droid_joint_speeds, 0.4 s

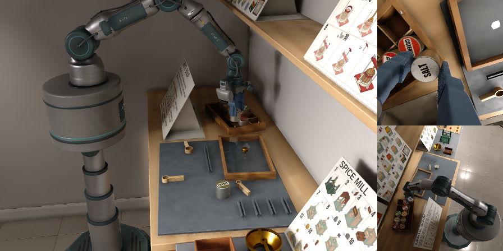R joints 7 59 81 0 40 -145, 665 -79 115, -1 0 -100, -67 -74 1, 50. Torso joints 410. Base. Camera 321 -1683 847, 8 90 -43, 99 -10 -4

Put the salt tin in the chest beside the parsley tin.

[-0.29, 0.36, -0.83, -0.02, 0.46, 0.02, 0.55, 0.000, 0.000, 0.000, 0.000]
